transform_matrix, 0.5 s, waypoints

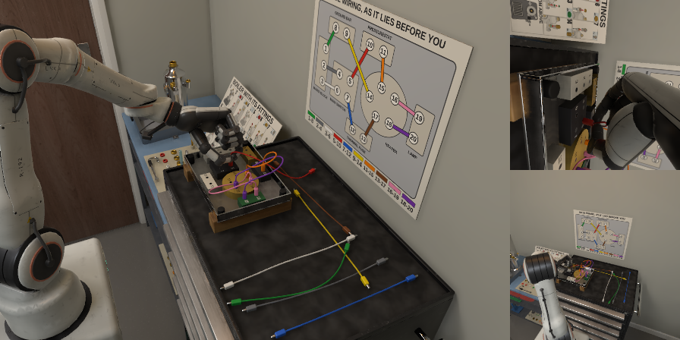R 568 189 87, 33 -73 -60, 91 42 0, 0, tips 20 57 152, 26 79 155, 9 62 96, -14 57 85, -30 57 78. Base. Camera 238 -651 740, 34 72 -60, 91 -42 0
matrix: -0.252 0.909 0.331 0.568 0.548 0.417 -0.725 0.189 -0.798 -0.002 -0.603 0.087; gripper: 0.000; thumb: 0.020 0.057 0.152; index: 0.026 0.079 0.155; middle: 0.009 0.062 0.096; ring: -0.014 0.057 0.085; little: -0.030 0.057 0.078
base: 0.000 0.000 0.000

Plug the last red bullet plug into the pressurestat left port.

matrix: -0.253 0.909 0.332 0.567 0.543 0.417 -0.729 0.189 -0.801 -0.004 -0.599 0.084; gripper: 0.006; thumb: 0.024 0.045 0.155; index: 0.025 0.088 0.157; middle: 0.009 0.062 0.106; ring: -0.014 0.057 0.094; little: -0.030 0.055 0.085
